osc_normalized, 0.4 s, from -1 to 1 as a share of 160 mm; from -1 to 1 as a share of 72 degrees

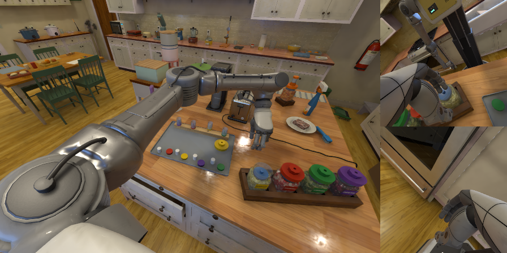R -23 -315 474, 1 0 -100, -93 -37 -1, 30, tips 15 28 134, 25 74 135, 6 74 135, -11 74 131. L 640 91 1142, 0 0 -100, 84 55 0, 45, tips 14 -20 134, 25 -81 135, 7 -81 135, -11 -43 71. Base. Head 35 40. Camera 113 61 1602, 63 44 -64, 58 -82 1

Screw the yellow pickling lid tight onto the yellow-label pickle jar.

[0.012, -0.020, -0.014, 0.003, 0.003, 0.000, 0.43, 0.000, 0.000, 0.000, 0.000, 0.000, 0.000, 0.000, 0.000, 0.000, 0.000, 0.000, 0.000, 0.031, -0.047, -0.013, 0.004, 0.003, 0.000, 0.13, 0.000, 0.000, 0.000, 0.000, 0.000, 0.000, 0.000, 0.000, 0.000, 0.000, 0.000, 0.000, 0.011, -0.013, -0.001, 0.000, 0.000]
